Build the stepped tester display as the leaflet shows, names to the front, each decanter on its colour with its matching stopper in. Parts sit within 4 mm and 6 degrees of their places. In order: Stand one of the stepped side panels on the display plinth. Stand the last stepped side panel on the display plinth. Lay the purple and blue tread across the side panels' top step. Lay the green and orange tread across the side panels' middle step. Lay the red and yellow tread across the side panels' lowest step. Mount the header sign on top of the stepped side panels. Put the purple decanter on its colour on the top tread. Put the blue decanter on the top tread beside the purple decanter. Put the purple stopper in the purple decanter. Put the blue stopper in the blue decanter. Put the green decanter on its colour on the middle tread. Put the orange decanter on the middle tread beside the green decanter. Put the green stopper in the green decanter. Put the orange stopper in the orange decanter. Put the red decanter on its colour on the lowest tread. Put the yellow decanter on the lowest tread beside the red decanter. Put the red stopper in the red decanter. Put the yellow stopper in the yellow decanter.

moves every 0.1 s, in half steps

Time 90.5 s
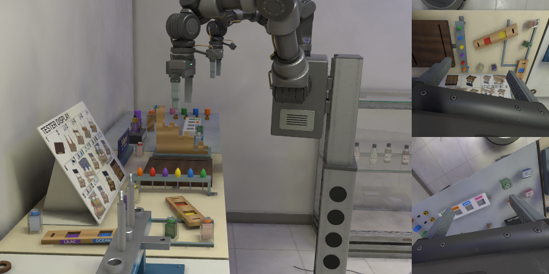C514 R513560793500600500476500403110e573486812 L485557576500600500476500403110e546480559

hold
hold
L501502499501500501500
L503504494504500501500
L503508492507500501500
L506512489510502502500
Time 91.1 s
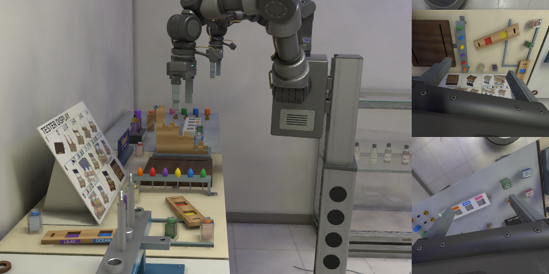C514 R513560793500600500476500403110e573486812 L485559575499600503476503403110e547482556

L507516487513502504500
L507522487514504506500e525532462
L507526487517504506500e525540459
L504532490520506506500e523548455
L504538496524506507500e525562448
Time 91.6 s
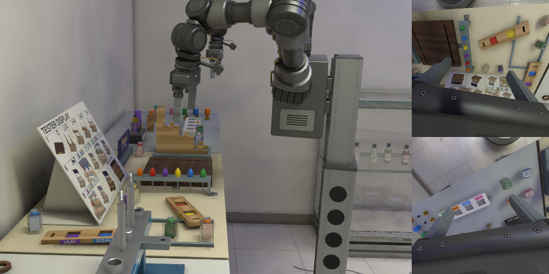C514 R513560793500600500476500403110e573486812 L487565573495598518472516405110e552491547

L501542501525510509500
L501548510527512510500
L496552521531516512500
L491554534532518513500
L485554548532522513500
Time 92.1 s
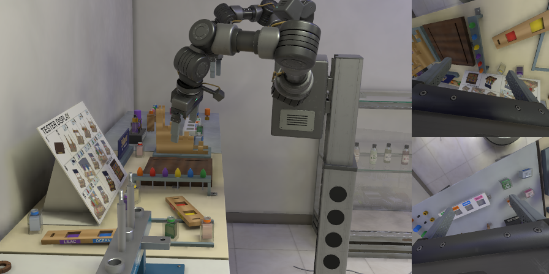C514 R513560793500600500476500403110e573486812 L486577577489590543458535416110e556512534

L482552565532526516500e481608466
L478548583534530517500e468614473
L473542599534532520500e455614485
L472534614532536522500e439610498
L473520630532540524500
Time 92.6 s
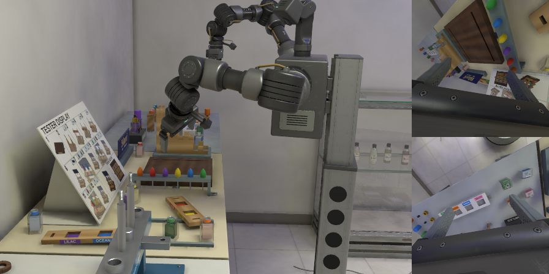C514 R513560793500600500476500403110e573486812 L480588601492572569432546444110e547539529

L476508647531546526500e411594523
L481498655529548527500e399580537
L488484665525552531500e383562552
L498472667522552534500e386540564
L512462670519554534500e380522578
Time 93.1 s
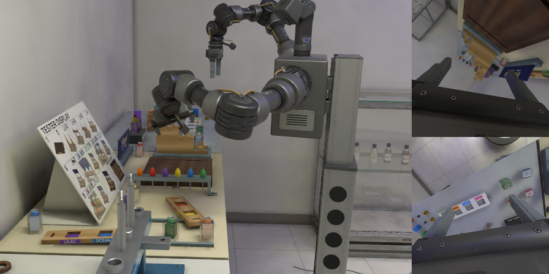C514 R513560793500600500476500403110e573486812 L477585640510555583406533489110e521557539

L528456669517556537500e379498588
L540454662512558538500e386474598
L551454649508558543500e391452603
L563458639505558542500e404436611
L571466624501556544500e421416614
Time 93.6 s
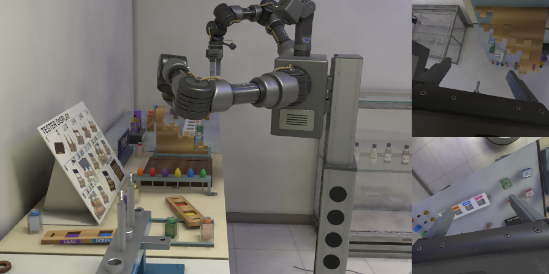C514 R513560793500600500476500403110e573486812 L488575678532556576408499539110e493550564

L574474610495554544500e435398619
L574482593491552545500e452388620
L571494576488550545500e470382618
L564506560487548544500e489380614
L556512546484546544500e506376612
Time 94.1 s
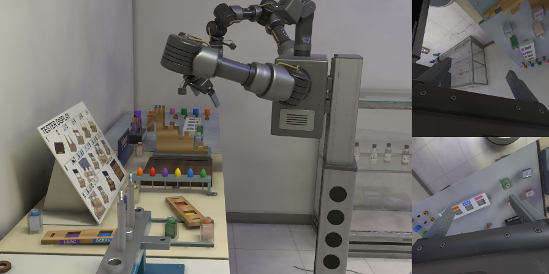C514 R513560793500600500476500403110e573486812 L505573698536576554439475575110e482522593

L545518532481542544500e523378609
L532522519480538542500e537382601
L520524509478534541500e550388594
L510522499478530541500e558398588
L499520490477526539500e565408581
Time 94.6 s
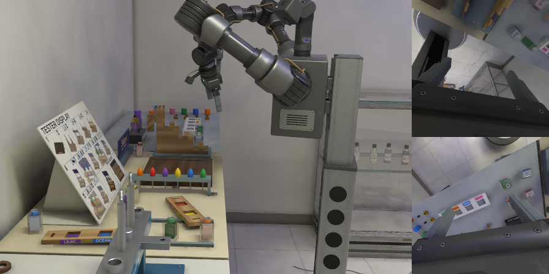C514 R513560793500600500476500403110e572486812 L511578701518594530474475593110e492494618

L489518486477522536500e568416576
L482516481477520534500e573426572
L479510481480516531500e571438562
L476506478481514529500e567448555
L473502478483512525500e564456549
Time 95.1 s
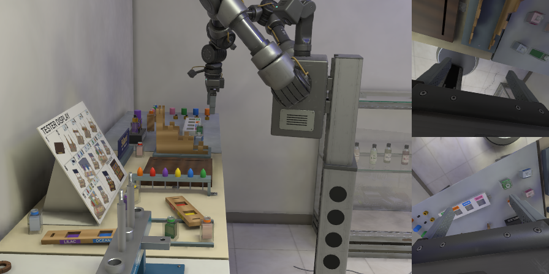C514 R513560793500600500476500403110e573486812 L506581697495599511494488599110e509477634

L473498478483510522500e559464543
L476496481486508520500e552472536
L480496483488506517500e545478529
L483496486491504514500e535482522
L486496489493502510500e527488516
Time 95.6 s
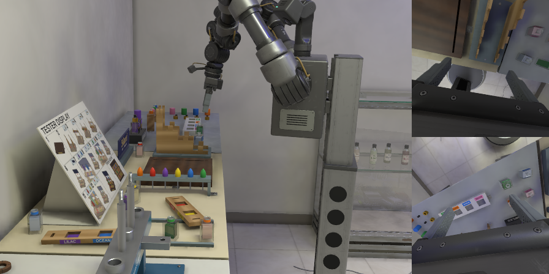C514 R513560793500600500476500403110e573486812 L501581693481598502501499600110e521470643

L493496493e515492510
L497498497499502501500
L499500499
hold
hold
hold
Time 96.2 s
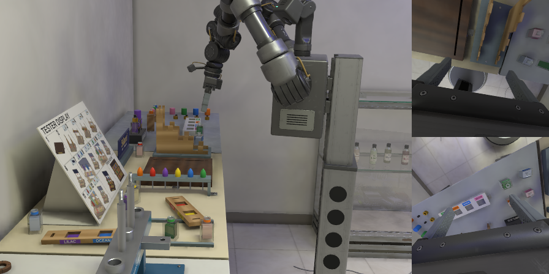C514 R513560793500600500476500403110e573486812 L500580692479598501502500600110e523469644

R500494497499488499500 L489498500e485508493
R500488494500474497500 L472498500e468518487
R500486492500456494500 L443510499e455528491
R499488487500442492500 L418526499500498500460e442540498
R499488487502432490500 L397540500499498501460e422558498
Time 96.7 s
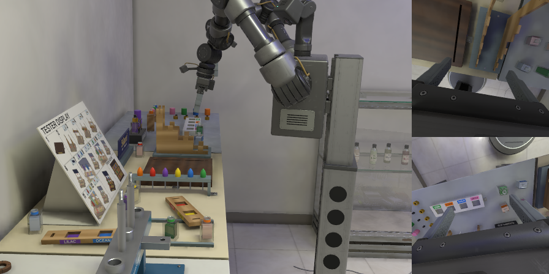C514 R513558792503600500503500400110e571483809 L491582692480598500501500600106e514474642

R499490487503426489500 L391548503500500503460e407578490
R497490489503424489500 L404558502500500503460e412584490
R499490487504422490500 L426564499500500500460e427580496
R499490487506424492500 L459558498500500500465e446566499
R500492489507424493500 L483546500e465546501
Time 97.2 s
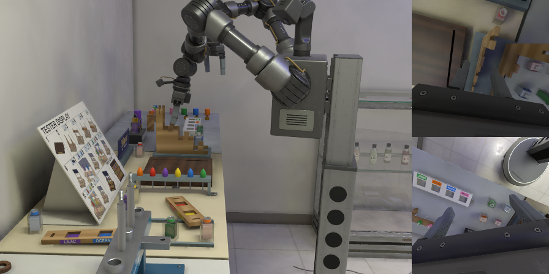C514 R512555789510599508562500422110e567477800 L470596692480598500501500600034e495493641

R499492490507424493500 L499526501500500503500e483524503
R499492490509422494500 L501510501e494508503
R497492491510424496500
R496492490510424496500 L501500499
R493490490511424497500
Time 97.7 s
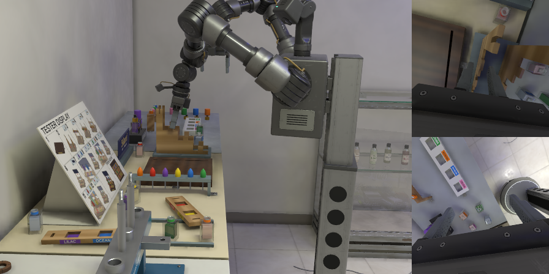C514 R512554787505598521597500476110e567472793 L470600692479598500501500600028e493496642

R492490489511424500500e520482483
R493492487511424500500e521492502
R493492487510424502500e520504517
R492492486508424503500
R490492487508424506500
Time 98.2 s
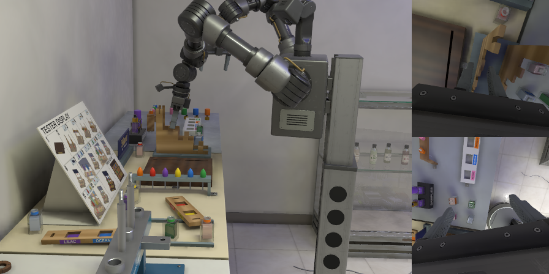C514 R510552783488595528591500540110e572471794 L470600692479598500501500600028e493496641

R490494484508424506500e525516540
R492494483510426507500e525524548
R492494483507426507500
R492496483506426509500e526538558
R493498484503436509500e522540557
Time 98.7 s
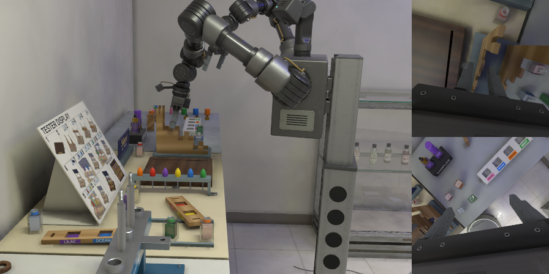C514 R507550779466592519549500587110e578477805 L470600692479598500501500600028e493496641

R494502489501450507500
R494508491501468504500
R497514494501482501500
R500512494
R500506497500498500500
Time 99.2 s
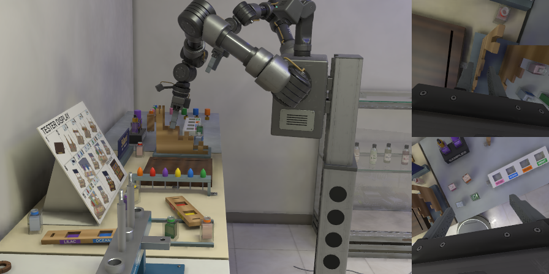C514 R507552777459591510524500597110e580482812 L470600692479598500501500600028e493496641

hold
hold
hold
L501522501
L501542501
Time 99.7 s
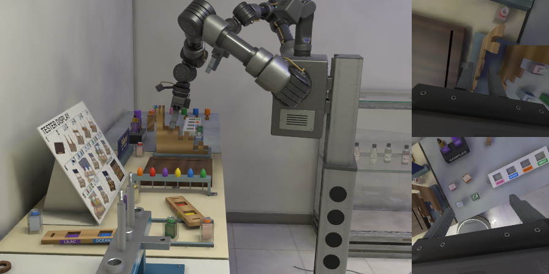C514 R507552777459591510524500597110e580482812 L470601692479598500501500600028e493497642

L501552501501502499500
L501544501501502499472
L501528501
L503512500
hold
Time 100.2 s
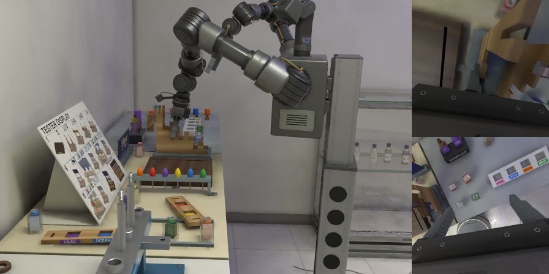C514 R507552777459591510524500597110e580482812 L470610693480598501502500600005e489503643

hold
hold
L500496500
L500476500
L500450497
L500420489e529444472
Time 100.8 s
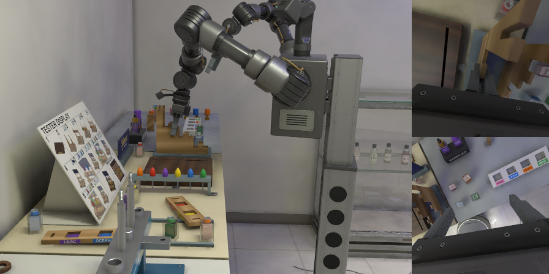C514 R506552777459591510524500597110e580482812 L470605693479598501502500600005e491500642

L502408473e533434457
L499414442501498499500e528438425
L497434411503498497500e520454397
L494462385504500496500e507478373
L494480374506500497500e497504357
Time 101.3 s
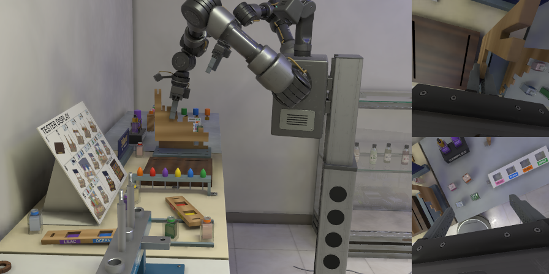C514 R507552777459591510524500597110e580482812 L470588677481598502502498600005e496488622

L496490370e496522350
L497494368503500497500e503536349
L497494371503500497500
L496496370504500496500e524548353
L496506373e530554362
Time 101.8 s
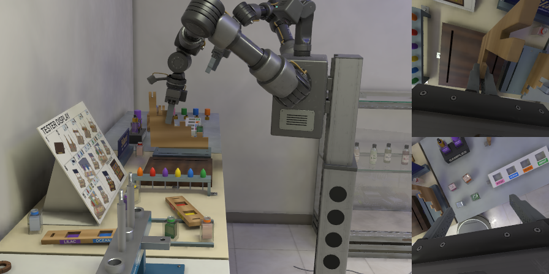C514 R507552777459591510524500597110e580482812 L469586645483598507502494600005e499496585

L497522380503498497500e533558382
R500500500 L498546404e525554411
L498564432501500499500e508564436
L498564466e491562465
L497554486
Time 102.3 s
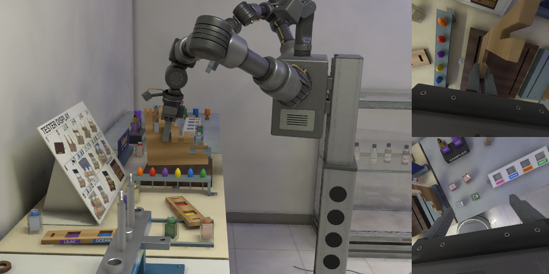C514 R507552777459591510524500597110e580482812 L469597623484598509501492600005e503511564

L500530497
hold
hold
hold
hold
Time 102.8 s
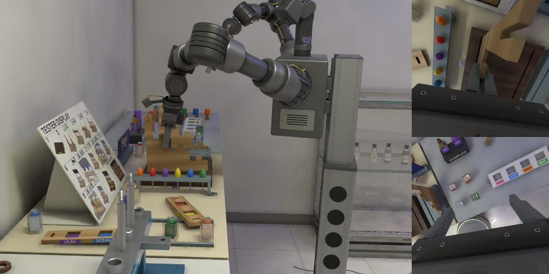C514 R507552777459591510524500597110e580482812 L469601623484598508501492600005e502514563

L499502501
L500504500501500499500
L501506499
L500508497
L500508497
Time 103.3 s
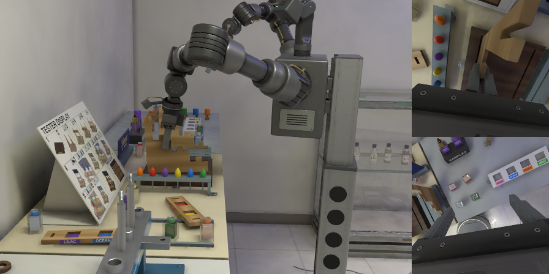C514 R507552777459591510524500597110e580482812 L469602623485598509501491600005e502515563

L500508497
L500506497
L501504496
L501502496
L500502494
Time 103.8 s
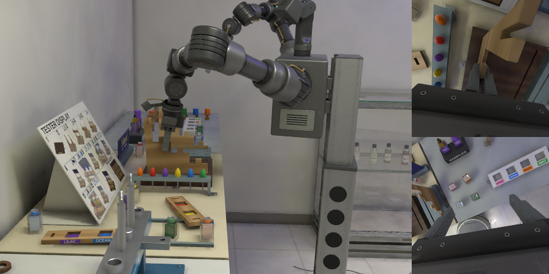C514 R507552777459591510524500597110e580482812 L469603622484598509501491600005e502516562

L499502496
L497502497497500500500
L496502501494500500500
L497504506492500500500
L497506508490500501500
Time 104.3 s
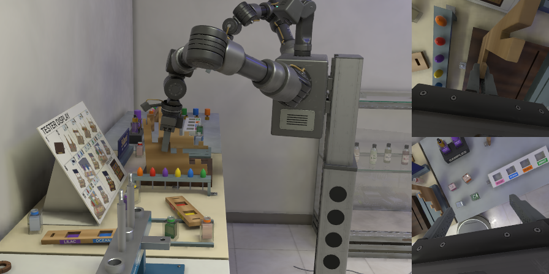C514 R507552777459591510524500597110e580482812 L468604622485599507502493600005e500516564

L499506507491500503500
L500506508493500504500
L501506507493500504500
L501510504496500504500
L501512501499500504500
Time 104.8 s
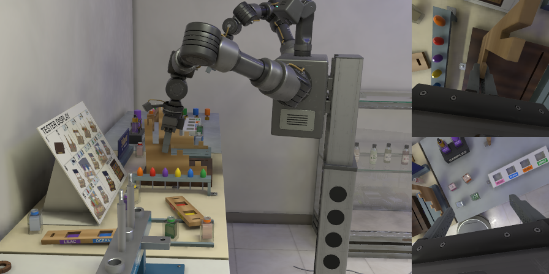C514 R507552777459591510524500597110e580482812 L468606624482598500502500600005e497514570

L503512500
L503510500501500504500
L503510500
L503512500500500503500
L501510501
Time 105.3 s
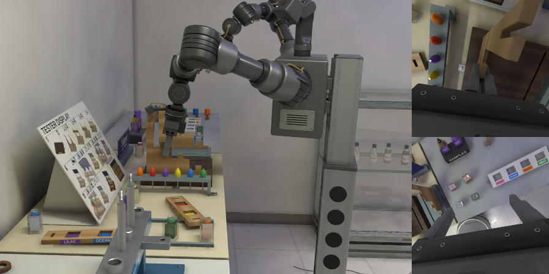C514 R507552777459591510524500597110e580482812 L469609624479598501501499600005e496516569

L501506501
hold
hold
L500502500500500500522
hold
hold
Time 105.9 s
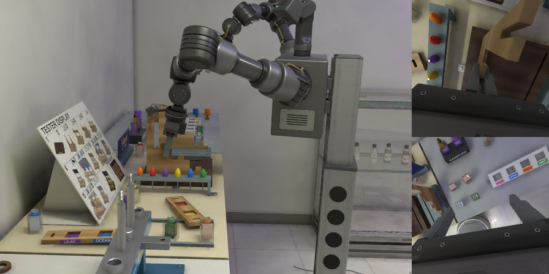C514 R507552777459591510524500597110e580482812 L469609624479598500502500600007e496516570

hold
hold
hold
L500490500
L500468500
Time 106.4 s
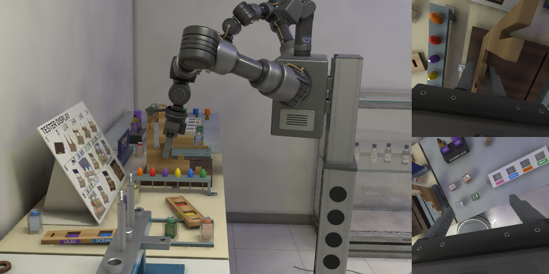C514 R507552777459591510524500597110e580482812 L469608624479598500502500600027e496516570

L501438501
L501410501e533446490
L501388501e541434493
L501376504500500500500e545430498
L501374507e545432503
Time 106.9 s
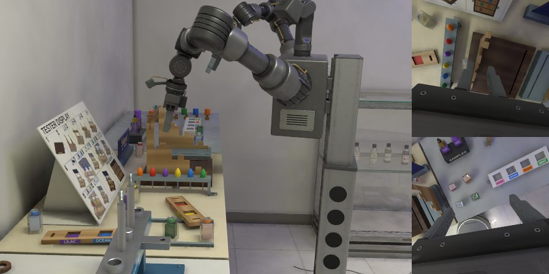C514 R507552777459591510524500597110e580482812 L469584624479598501502500600027e504504568

L501378510500500500500e551424512
L501394513e546428519
L500422517501500501500e531446520
L500450528
L499476548501500501500
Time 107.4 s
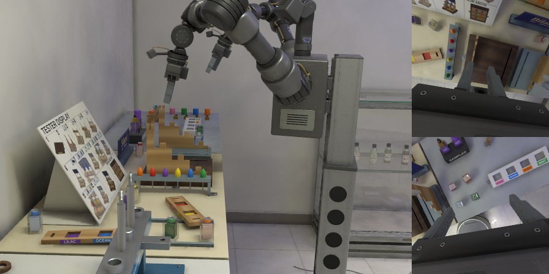C514 R507552777459591510524500597110e580482812 L470563629478598502502499600027e513489573

L499490574
L500496603
L503496620e469472606
L504498630e470474618
L503506629500500500500e472484620
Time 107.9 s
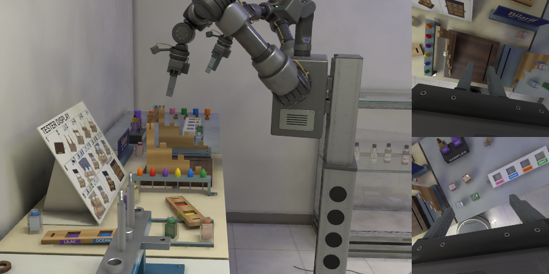C514 R507552777459591510524500597110e580482812 L470562656478597501502499600027e506483594

L503518626500500497500e470496621
L501532622
L500546617
L501560616500500500500
L502570608
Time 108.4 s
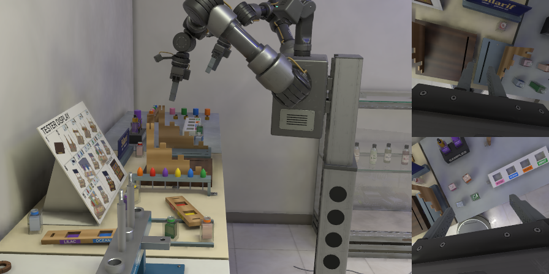C514 R507552777459591510524500597110e580482812 L470573686479598500501500600027e498486624

L502576602
L500584598
L500584592
L500580583
L501570569
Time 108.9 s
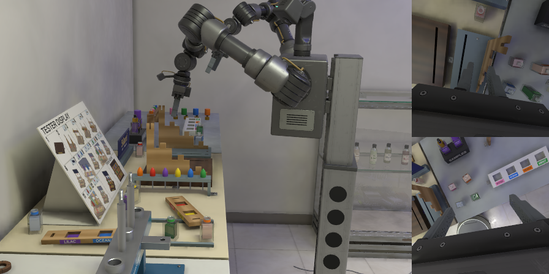C514 R507552777459591510524500597110e580482812 L470593709480598500501500600027e493500649

L499558542
L498540518
hold
hold
hold
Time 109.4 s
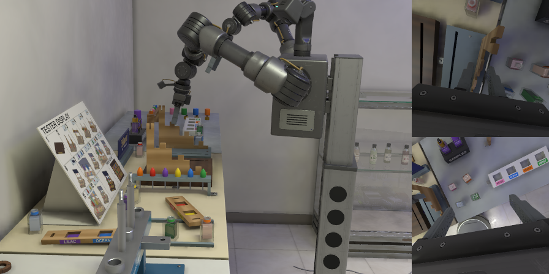C514 R507552777459591510524500597110e580482812 L470599712479598501501499600027e492506656

L500500500499500501500
hold
L500500500
hold
hold
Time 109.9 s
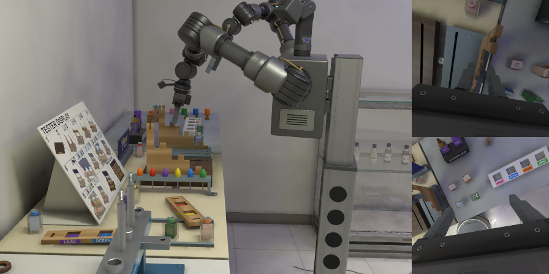C514 R507552777459591510524500597110e580482812 L470599713479598500501500600027e492506656

hold
L501500499
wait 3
L501520499
L503542500501500499500
L503554500
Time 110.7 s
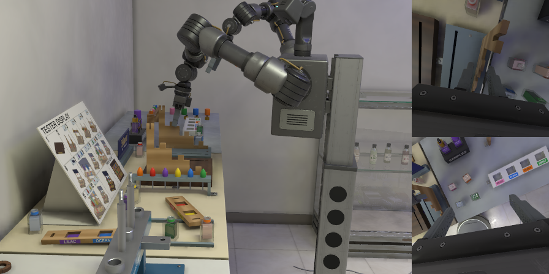C514 R507552777459591510524500597110e580482812 L471603712479598500501500600027e491509656

L500546500501502499472
L501528501
L501512501500500500500
hold
hold
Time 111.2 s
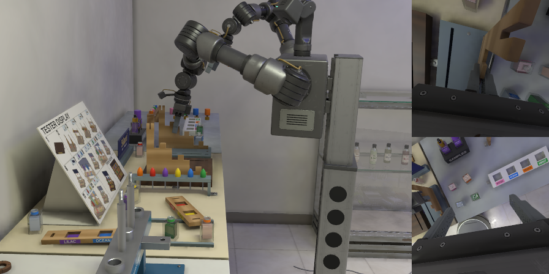C514 R507552777459591510524500597110e580482812 L471610713480598501502500600005e489513657

hold
L500496500
L501474499
L500448497
L500420486
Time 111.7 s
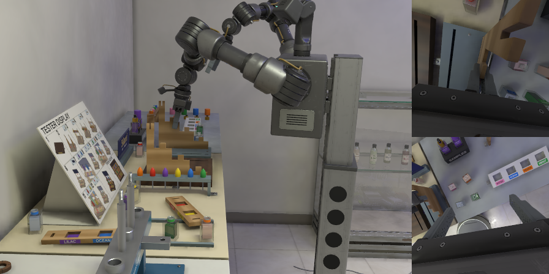C514 R507552777459591510524500597110e580482812 L471603712480598501502499600005e490510656

L499408470501500499500
L499414439503500497500e508436425
L497434411504500496500e498446395
L496458384506500497500e492462371
L494478374507500496500e486482360
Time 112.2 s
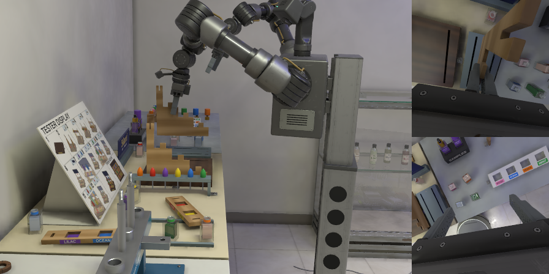C514 R507552777459591510524500597110e580482812 L470587693481598505502496600005e491497636

L494500371507500496500e488500358
L496518378506498494500e490514367
L498544404504498496500e487530401
L498562432
L499566465501500499500
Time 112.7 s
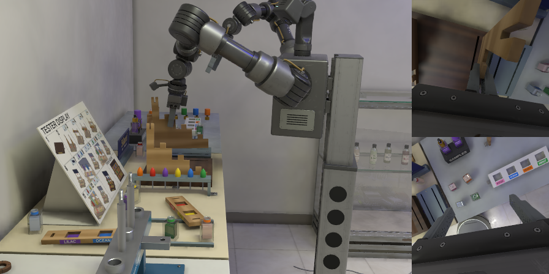C514 R507552777459591510524500597110e580482812 L469595669484598509501491600005e488501608

L499554484
L500530497
hold
hold
hold
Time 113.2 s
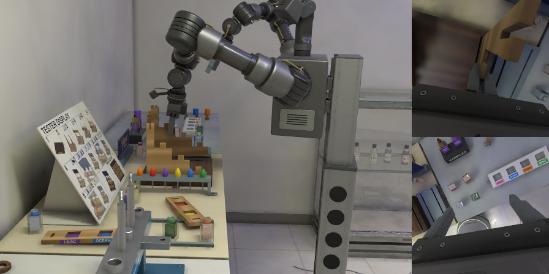C514 R507552777459591510524500597110e580482812 L469601668484598509501491600005e485506606

hold
L500500500
L500500500
L500500500
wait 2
L501502501
L503504500
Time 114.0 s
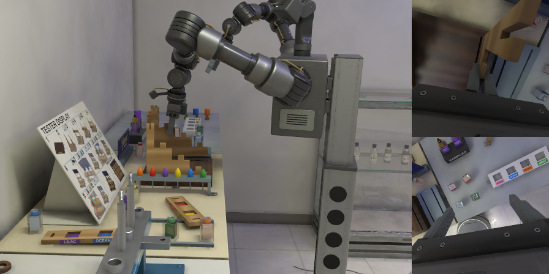C514 R507552777459591510524500597110e580482812 L469601668484598509501491600005e485507606

L503506500500502500500
L501508496
L501508496
L500508497
L500506497
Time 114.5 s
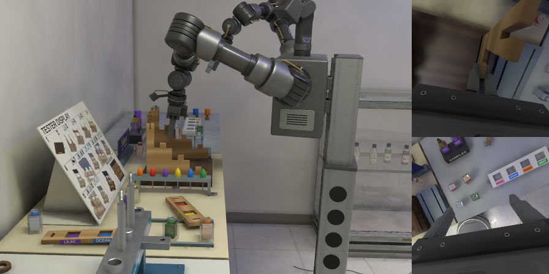C514 R507552777459591510524500597110e580482812 L470603668484598509502491600005e485508606

L499504496
L500502494
L500502494
L499502496499500499500
L496502499496500499500
